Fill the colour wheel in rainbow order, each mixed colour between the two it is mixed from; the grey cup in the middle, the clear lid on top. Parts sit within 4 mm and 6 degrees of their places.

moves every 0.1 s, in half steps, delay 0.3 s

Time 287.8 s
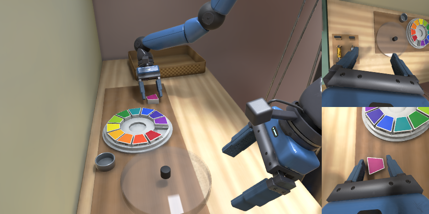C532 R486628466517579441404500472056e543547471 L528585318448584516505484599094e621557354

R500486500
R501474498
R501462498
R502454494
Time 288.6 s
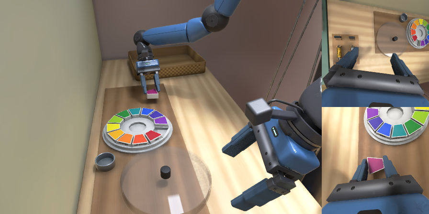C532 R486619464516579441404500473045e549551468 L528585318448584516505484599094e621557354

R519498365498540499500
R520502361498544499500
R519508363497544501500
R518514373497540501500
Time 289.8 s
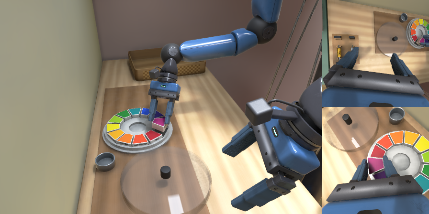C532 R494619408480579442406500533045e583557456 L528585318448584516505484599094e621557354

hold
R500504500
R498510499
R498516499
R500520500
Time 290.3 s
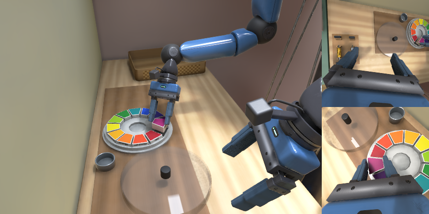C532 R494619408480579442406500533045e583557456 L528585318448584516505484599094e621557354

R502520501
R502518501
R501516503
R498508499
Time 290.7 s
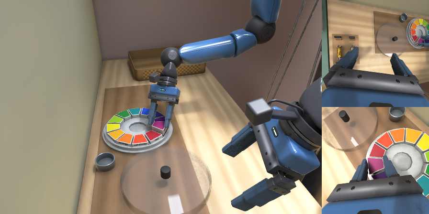C532 R494623407480579442406500533045e582557455 L528585318448584516505484599094e621557354

hold
hold
hold
R502500501500500500514
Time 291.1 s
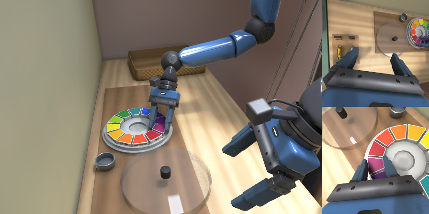C532 R494626408480579442406500533045e581557455 L528585318448584516505484599094e621557354

hold
R500500500
hold
hold
hold
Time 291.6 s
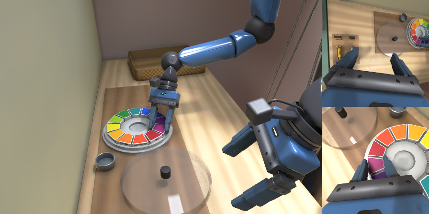C532 R494626408480579442406500533049e581557455 L528585318448584516505484599094e621557354

R500494500
R500484500
R494476494500504500500
R482468484500506500500
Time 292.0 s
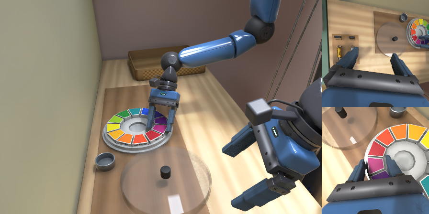C532 R494626408480579442406500533059e581557455 L528585318448584516505484599094e621557354

R461466466503512499516
R434468445503522499500
R413476425502526501500
R401486415499528502500
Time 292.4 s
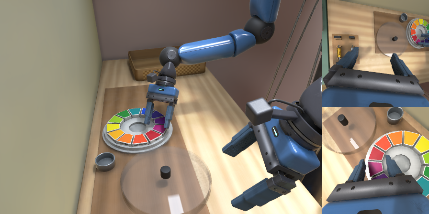C532 R489619404477580444408500538059e579557455 L528585318448584516505484599094e621557354

R400498413497528503500
R401510415494528504500
R417520427492522506500
R438526446492516506500
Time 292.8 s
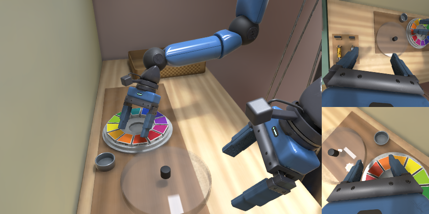C532 R468616386465579450418499557075e561555447 L528585318448584516505484599094e621557354

R462524469494510504500
R483518488
R496510501
R499504502
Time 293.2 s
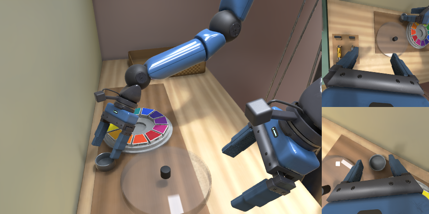C532 R454621373456575451426500567075e546548437 L528585318448584516505484599094e621557354

hold
hold
R501508503
R501516504500502500500
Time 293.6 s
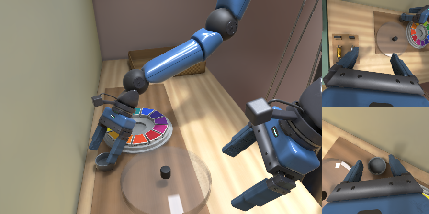C532 R453623373456575451426500567075e544548436 L528585318448584516505484599094e621557354

R501520504
R499518502
R500514500
R500508500500500500479
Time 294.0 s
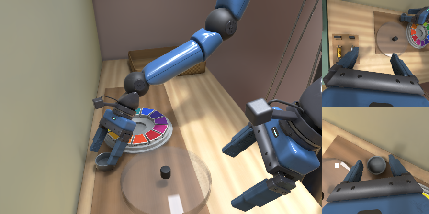C532 R453626374455575451426500568075e543547436 L528585318448584516505484599094e621557354

R502504501
hold
hold
R500500500
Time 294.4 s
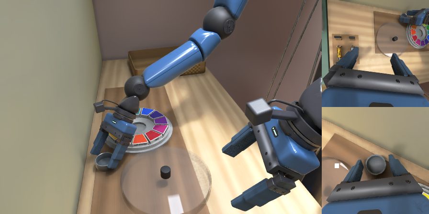C532 R453628374455575451426500568075e542546435 L528585318448584516505484599094e621557354

hold
R500498500
R500488500500500500496
R500474500
R502462501
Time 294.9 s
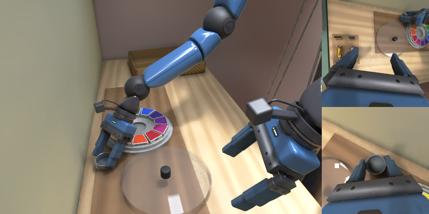C532 R453628374455575451426500568057e542546435 L528585318448584516505484599094e621557354

R504456506
R512456527500504500500
R523462552500508500500
R541476587500512500500
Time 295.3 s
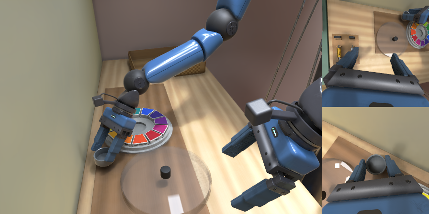C532 R454621374455575451426500568057e546549438 L528585318448584516505484599094e621557354

R555490617500516500500
R560504627500520500500
R558516624500520500500
R546526599500516500500
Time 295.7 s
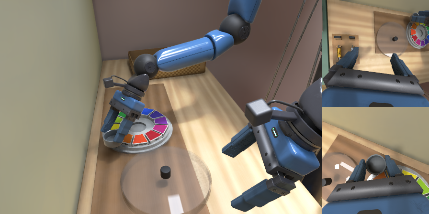C532 R462615392452576456433500574057e563555448 L528585318448584516505484599094e621557354

R531532567500510500500
R514528534
R505520512500502500500
R499510502
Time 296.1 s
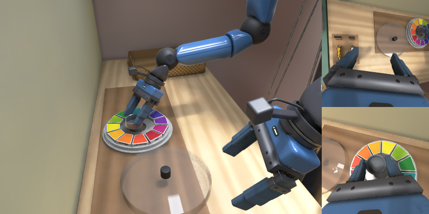C532 R472619414447575461442500581057e579557455 L529585318448584516505484599094e621557354

hold
R502500501
hold
hold
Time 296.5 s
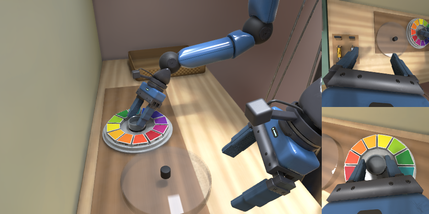C532 R473622415446575462443500582057e580557455 L528585318448584516505484599094e621557354

hold
R499502502
R501504503
R502508501
R502512501
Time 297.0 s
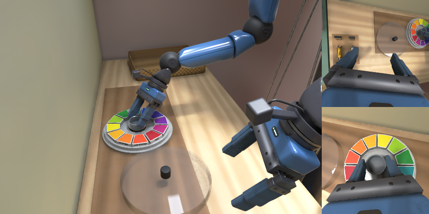C532 R473623415446575462442500582057e580557455 L528585318448584516505484599094e621557354

R500512500
R500512500
hold
R500502500
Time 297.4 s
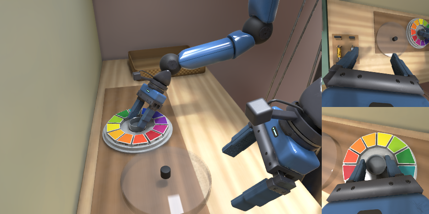C532 R473625416446575462442500582057e579557455 L528585318448584516505484599094e621557354

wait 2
R502502501500500500515
hold
R500502500
hold
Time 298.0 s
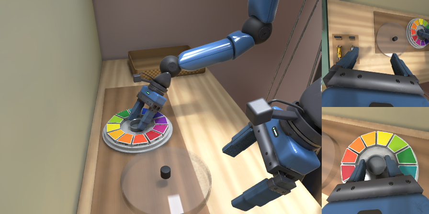C532 R473626415446575462442500582057e579557455 L528585318448584516505484599094e621557354

hold
hold
R500492500
R500480500
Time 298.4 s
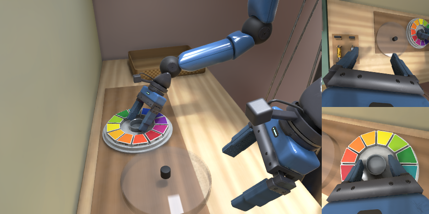C532 R473626415446575462442500582072e579557455 L528585318448584516505484599094e621557354

R504468493500498500500
R509458478500494500500
R519454454500488500479
R532458422500480500500
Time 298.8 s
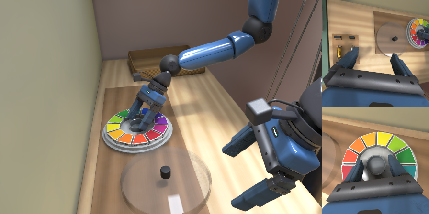C532 R473623415446575462442500582072e580557455 L528585318448584516505484599094e621557354

R544468399501474498500
R547482387501472498500
R549494381500470500500
R552500380500468500500
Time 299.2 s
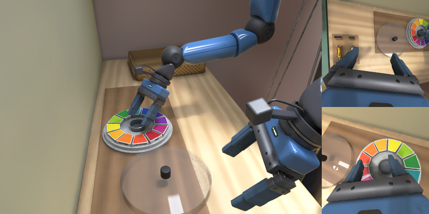C532 R479614402451575456433500575068e581557456 L528585318448584516505484599094e621557354

R552504380501468498500
R549506383501470498500
R544508399499474497500
R534510423498480499500
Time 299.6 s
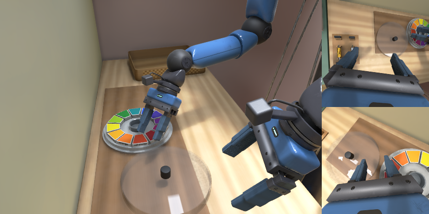C532 R490613376462576447418499558051e575557452 L528585318448584516505484599094e621557354

R520510452500488500500
R509506480500494500500
hold
R500500500
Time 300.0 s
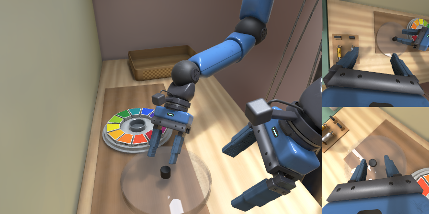C532 R498615356472577442410500543051e570556445 L528585318448584516505484599094e621557354

hold
hold
R499510502
R499522504
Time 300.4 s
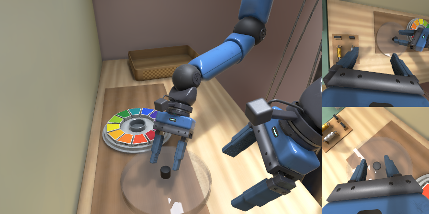C532 R498616355473577442409500541051e570556445 L528585318448584516505484599094e621557354

R501526503
R502524501
R502520501
R500512500500500500466
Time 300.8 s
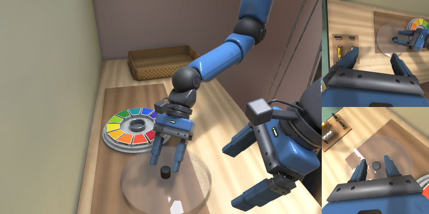C532 R498619355473577442409500541051e569556445 L528585318448584516505484599094e621557354

hold
hold
R499500502
hold
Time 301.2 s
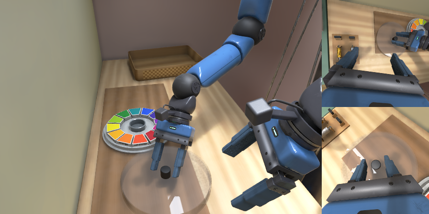C532 R498622355473576441409500541051e568556444 L528585318448584516505484599094e621557354

hold
R500498500
R500486500
R500472500
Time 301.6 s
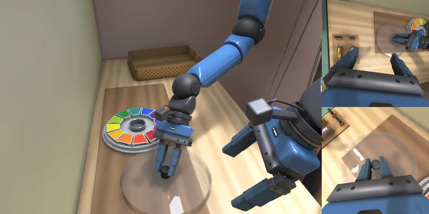C532 R498622355473576441409500541026e568556444 L528585318448584516505484599094e621557354

R502460501
R501452503
R498452508
R492458518
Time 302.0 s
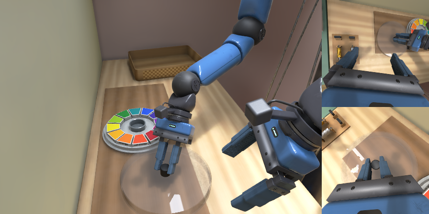C532 R498619355473577442409500541026e570556445 L528585318448584516505484599094e621557354

R478472548
R465486581
R455496605
R450500621
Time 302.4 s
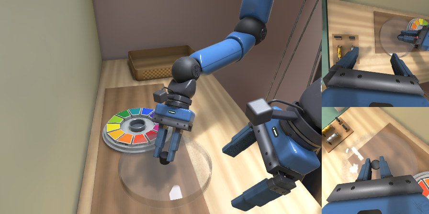C532 R497609359473577442409500541026e571556448 L528585318448584516505484599094e621557354

R447500624
R447502624
R448506620
R453512613
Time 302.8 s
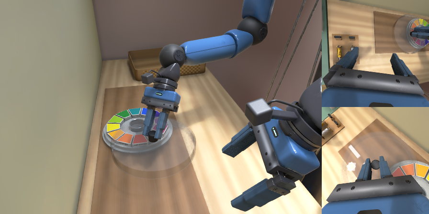C532 R487608383473576441409500541026e574557453 L528585318448584516505484599094e621557354

R462516591
R473514563
R486512531
R494508511
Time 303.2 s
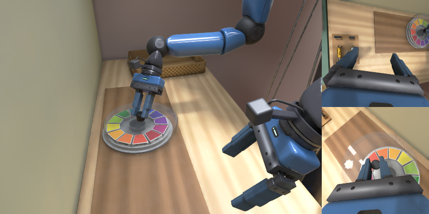C532 R477610408473576441409500541026e571556454 L528585318448584516505484599094e621557354

R499502502
hold
hold
hold
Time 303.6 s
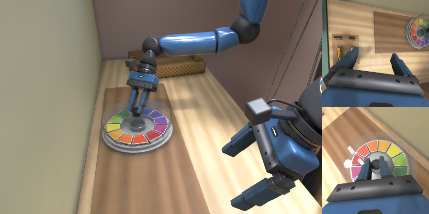C532 R474613414473576441409500541026e569556454 L528585318448584516505484599094e621557354

hold
R500506500
R500512500
R500516500
R500520500
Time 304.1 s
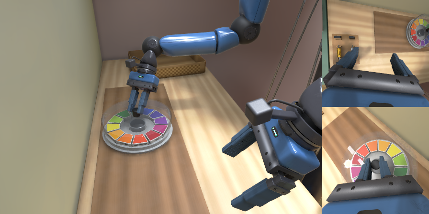C532 R474613414473577441409500541026e569556454 L528585318448584516505484599094e621557354

R502520501
R502518501
R500514500
R500510500
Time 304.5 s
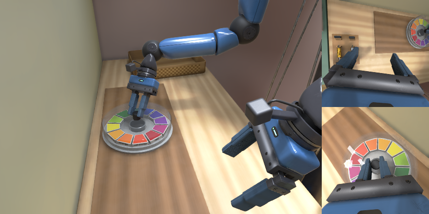C532 R474617414473576441409500541026e568556454 L528585318448584516505484599094e621557354

R502506501
R502504501
hold
hold
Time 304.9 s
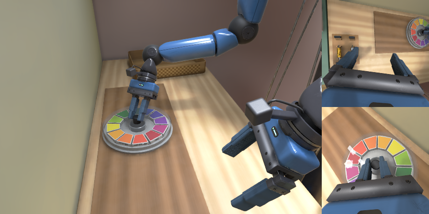C532 R474620414473576441409500541026e567556454 L528585318448584516505484599094e621557354

hold
R502506501500500500514
hold
hold
hold
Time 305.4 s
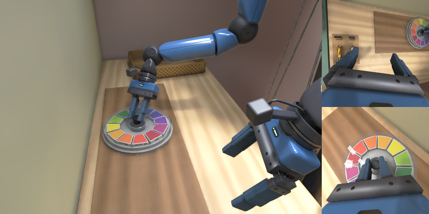C532 R474620414473576441409500541026e567556454 L528585318448584516505484599094e621557354

hold
hold
R500494500
R500484500
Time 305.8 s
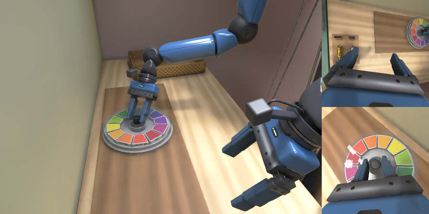C532 R474621414473576441409500541040e567556454 L528585318448584516505484599094e621557354

R506468502500500500540
R515450505500500500540
R530438510500500500540
R548432515500500500540
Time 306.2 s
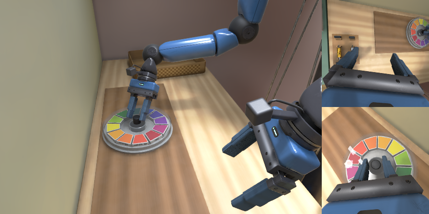C532 R474618414473576441409500541040e568556454 L528585318448584516505484599094e621557354

R556434520500500500540
R556438520500500500537
R546452515
R527472509
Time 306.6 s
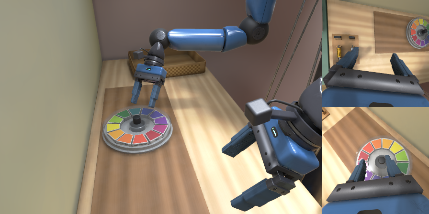C532 R484603418473577442409499542071e580557455 L528585318448584516505484599094e621557354

R511488504
hold
hold
hold
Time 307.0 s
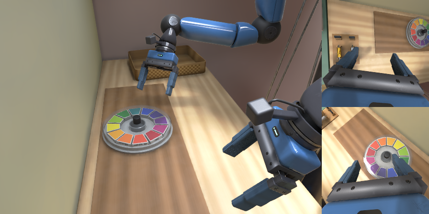C532 R491596420473577442409499542094e586557455 L528585318448584516505484599094e621557354

hold
hold
hold
hold
hold
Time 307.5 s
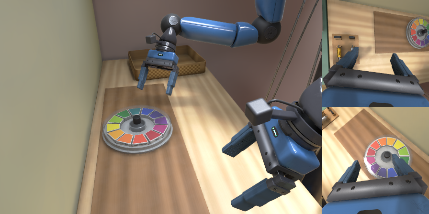C532 R491596420473577442409499542094e586557455 L528585318448584516505484599094e621557354

hold
hold
hold
hold
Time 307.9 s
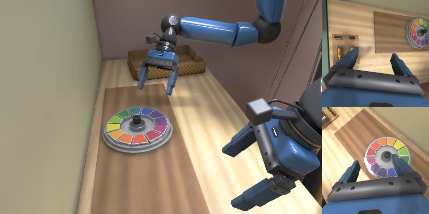C532 R490596420473577442409499542094e586557455 L528585318448584516505484599094e621557354

hold
hold
hold
hold
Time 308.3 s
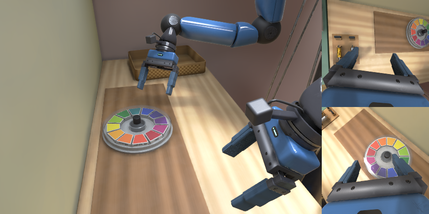C532 R491596420473577442409499542094e586557455 L528585318448584516505484599094e621557354

done
